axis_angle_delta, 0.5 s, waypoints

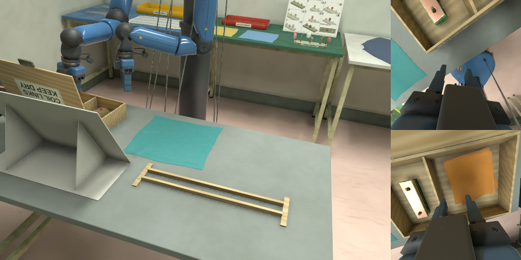R 574 -20 95, 13 -7 -99, 32 -94 11, 46. L 362 56 94, 10 8 -99, -40 -91 -12, 46. Base. Camera 1127 1146 672, -64 -57 -51, -69 72 5

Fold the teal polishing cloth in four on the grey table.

right position: -3.7 4.1 -0.5; rotation: 0.18 0.21 -0.96 29.3
left position: -7.3 0.8 -0.3; rotation: -0.33 0.31 0.89 16.2
base: 0.0 0.0 0.0
